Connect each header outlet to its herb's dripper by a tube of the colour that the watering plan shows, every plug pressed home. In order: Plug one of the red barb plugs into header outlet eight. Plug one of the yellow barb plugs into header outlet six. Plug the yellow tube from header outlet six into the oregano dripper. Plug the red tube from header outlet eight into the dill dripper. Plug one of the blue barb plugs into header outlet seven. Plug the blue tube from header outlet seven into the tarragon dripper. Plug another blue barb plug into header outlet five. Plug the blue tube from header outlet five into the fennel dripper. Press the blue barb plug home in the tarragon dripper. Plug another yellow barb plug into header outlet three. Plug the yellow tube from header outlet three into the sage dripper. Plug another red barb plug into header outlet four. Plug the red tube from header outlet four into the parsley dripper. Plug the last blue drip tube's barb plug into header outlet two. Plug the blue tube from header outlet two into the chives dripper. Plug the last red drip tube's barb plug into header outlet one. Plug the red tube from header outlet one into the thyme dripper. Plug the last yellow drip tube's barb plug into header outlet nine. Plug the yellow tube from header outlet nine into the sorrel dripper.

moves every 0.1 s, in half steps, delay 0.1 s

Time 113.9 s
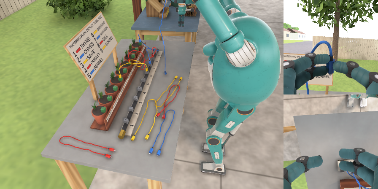C540 R562677654502600499473499404026t500478629i512521630m488521631e634630668 L529607590405483526526501597006t500512629i512490632m488488632e558580515

L439578450500492494500e483506491
L433578447500490492500e472516491
L457544466e479512492
L486516488e492504497
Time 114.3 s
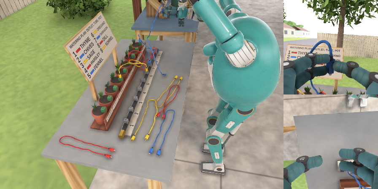C540 R562677654502600499473499404026t500478629i512521630m488521631e634630668 L517622580403487521521499598006t500512630i512490632m488488632e553582513

L501498499499498499500
hold
hold
hold
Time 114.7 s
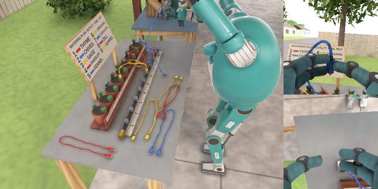C540 R562676654502600499473499404026t500478629i512521630m488521631e634630668 L518622580403488520520500598006t500512630i512490632m488488632e554582513

hold
Lt500482487m500517489
L501498501
hold
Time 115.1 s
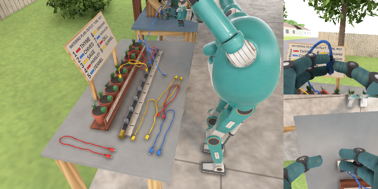C540 R562676654502600499473499404026t500478629i512521630m488521631e634630668 L518621580403488520520500598006t500513630i512491632m488488632e554582513

hold
hold
hold
hold
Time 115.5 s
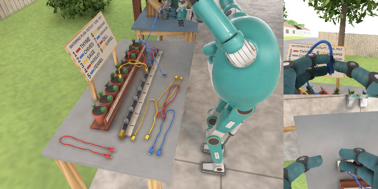C540 R562676654502600499473499404026t500478629i512521630m488521631e634630668 L518621580403488520520500598006t500513630i512491632m488488632e554582513

hold
L468534475500496497500e500498497
L436568450500492494500e480512494
L428584442500490494500e475520499
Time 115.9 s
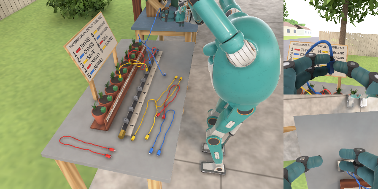C540 R562677654502600499473499404026t500478629i512521630m488521631e634630668 L511629574402490517517500599006t500513630i512491632m488488632e552583513

L433586445500488494500e476526507
L446598452499488493500e466546516
L458604462499488493500e479550533
L470612468500486494500e483564546
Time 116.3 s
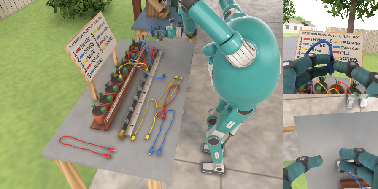C540 R562676654502600499473499404026t500478629i512521630m488521631e634630668 L499650563401494509509499600006t500513630i512491632m488488632e547592517

L477614473500486494500e476578542
L478624474499486493500
L479620475499486496500
L479622475499486496500
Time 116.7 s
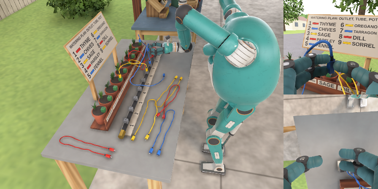C540 R562676654502600499473499404026t500478629i512521630m488521631e634630668 L494676557400498498498500600006t500513630i512491632m488488632e541611525

L478616477500486497500
L474608478500488497500
L468598481500490497500
L462582486499492499500
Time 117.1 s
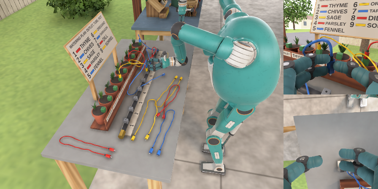C540 R562676654502600499473499404026t500478629i512521630m488521631e634630668 L488699552401499489489500599006t500513630i512491632m488488632e536633527

L462566489499494499500
L472542494
L483526497
L493512498
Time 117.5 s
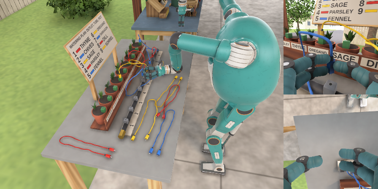C540 R562676654502600499473499404026t500478629i512521630m488521631e634630668 L482710551401499486486500599006t500513630i512491632m488488632e535643526

hold
hold
hold
L500500500500498500500
